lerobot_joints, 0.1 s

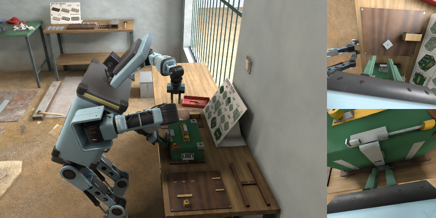R joints 127 -6 -127 128 -139 87 143, 382 10 32, 70 6 -71, 8 -100 -1, 21. L joints 134 56 -101 115 -81 89 141, 456 270 171, 0 1 -100, 99 -12 0, 34. Torso joints 402. Base. Camera 352 -1317 1089, 1 85 -52, 100 -2 0
{"right_j1.pos": 127.3, "right_j2.pos": -6.0, "right_j3.pos": -127.0, "right_j4.pos": 127.7, "right_j5.pos": -138.9, "right_j6.pos": 87.0, "right_j7.pos": 142.9, "right_grip.pos": 19, "left_j1.pos": 133.6, "left_j2.pos": 56.2, "left_j3.pos": -101.1, "left_j4.pos": 115.0, "left_j5.pos": -81.0, "left_j6.pos": 89.0, "left_j7.pos": 140.7, "left_grip.pos": 31, "t1.pos": 402.1, "forward.pos": 0.0, "left.pos": 0.0, "turn_left.pos": 0.0}

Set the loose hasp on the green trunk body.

{"right_j1.pos": 127.9, "right_j2.pos": -5.1, "right_j3.pos": -127.9, "right_j4.pos": 128.7, "right_j5.pos": -140.9, "right_j6.pos": 85.4, "right_j7.pos": 141.7, "right_grip.pos": 0, "left_j1.pos": 133.6, "left_j2.pos": 56.2, "left_j3.pos": -101.1, "left_j4.pos": 115.1, "left_j5.pos": -81.0, "left_j6.pos": 89.0, "left_j7.pos": 140.7, "left_grip.pos": 31, "t1.pos": 402.1, "forward.pos": -0.1, "left.pos": 0.1, "turn_left.pos": 0.0}
